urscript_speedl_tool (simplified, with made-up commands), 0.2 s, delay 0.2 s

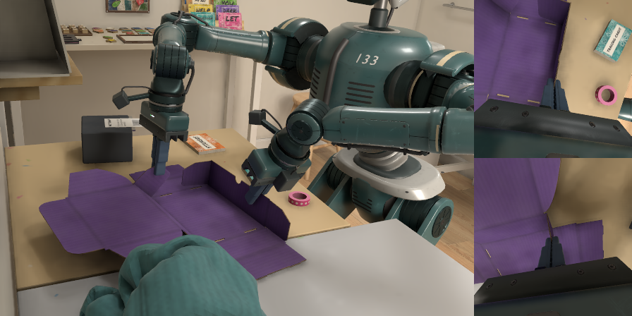R -125 410 897, -9 99 -6, -58 0 82, 1. L 62 431 843, -35 86 37, 82 8 57, 2. Base. Camera 1275, 3 39 92, 100 -7 0

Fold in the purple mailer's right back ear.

right: speedl(in_tool([-0.044, 0.000, 0.009, 0.00, 0.64, 0.00]), a=5)
right: rq_move(255)
left: speedl(in_tool([0.000, 0.000, 0.000, 0.00, 0.00, 0.00]), a=5)
left: rq_move(255)
set_base([0.000, 0.000, 0.00])
